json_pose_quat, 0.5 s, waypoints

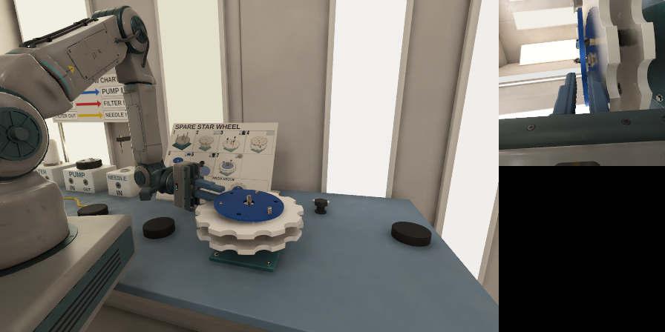R 275 -283 982, -52 -85 -9, 5 8 -100, 13. Base. Camera -269 -328 1172, 97 -5 -23, -6 -100 -2
{"arm": {"position": [0.275, -0.283, 0.982], "rotation": [0.182, -0.200, -0.712, 0.648], "gripper": 0.013}, "base": [0.000, 0.000, 0.000]}

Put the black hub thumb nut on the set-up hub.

{"arm": {"position": [0.300, -0.250, 1.014], "rotation": [0.182, -0.200, -0.718, 0.642]}}
